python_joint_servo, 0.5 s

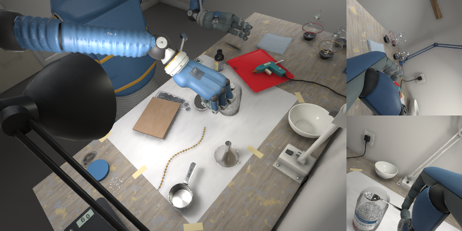R joints 122 22 54 94 -110 -40 84, 817 -34 124, 16 17 -97, 98 11 18, 0, tips 30 61 175, 33 85 179, 11 71 109, -19 67 97. L joints 142 54 -18 144 -46 84 76, 565 404 147, 79 -59 17, -62 -74 28, 154, tips 26 17 196, 37 -167 198, 7 -168 200, -22 -169 194. Torso joints 51. Camera 1121 -463 749, -51 35 -79, 70 70 -14
right.servo_j([2.137, 0.390, 0.946, 1.646, -1.913, -0.699, 1.463])
right.gripper.move(0.000)
right.move_thumb(0.030, 0.061, 0.175)
right.move_index(0.033, 0.085, 0.179)
right.move_middle(0.011, 0.071, 0.109)
right.move_ring(-0.019, 0.067, 0.097)
left.servo_j([2.482, 0.936, -0.312, 2.511, -0.809, 1.474, 1.325])
left.gripper.move(0.154)
left.move_thumb(0.026, 0.017, 0.196)
left.move_index(0.037, -0.167, 0.198)
left.move_middle(0.007, -0.168, 0.200)
left.move_ring(-0.022, -0.169, 0.194)
torso.move(0.051)

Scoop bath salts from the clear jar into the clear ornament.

right.servo_j([1.988, 0.576, 1.037, 1.687, -2.059, -0.468, 1.654])
right.move_thumb(0.030, 0.063, 0.175)
right.move_index(0.034, 0.082, 0.177)
left.servo_j([2.479, 0.939, -0.309, 2.510, -0.809, 1.476, 1.323])
